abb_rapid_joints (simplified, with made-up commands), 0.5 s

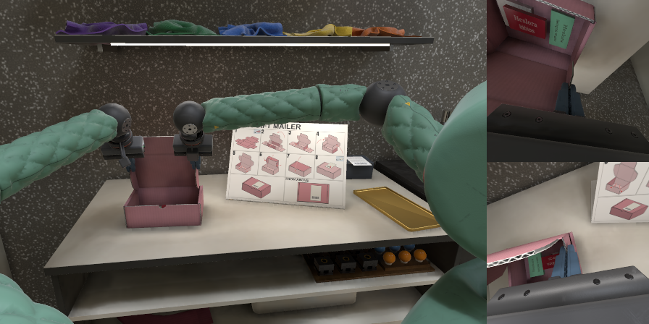R joints 115 16 -105 88 -100 84 94, 899 50 175, 52 -21 -83, -39 -92 -2, 2. L joints 106 44 -93 89 85 -66 30, 969 238 173, 54 -18 -82, 30 95 -2, 2. Torso joints 462. Base. Camera -30 325 505, 86 -41 -32, -43 -90 0
T_ROB_R: MoveAbsJ [115.4,15.9,-104.8,87.6,-100.3,84.2,94.1], v10, fine, tool0;
T_ROB_R: g_MoveTo 2.1;
T_ROB_L: MoveAbsJ [105.6,44.5,-93.5,88.7,84.9,-66.2,29.7], v10, fine, tool0;
T_ROB_L: g_MoveTo 2.1;
Set_torso [461.5];
Set_base [0.0,0.0,0.0];

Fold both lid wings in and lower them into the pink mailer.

T_ROB_R: MoveAbsJ [118.3,11.7,-116.5,101.6,-126.5,87.5,119.1], v150, fine, tool0;
T_ROB_R: g_MoveTo 0.0;
T_ROB_L: MoveAbsJ [96.0,56.0,-91.3,106.7,49.2,-42.6,55.7], v150, fine, tool0;
T_ROB_L: g_MoveTo 0.1;
Set_base [0.0,-0.1,0.0];
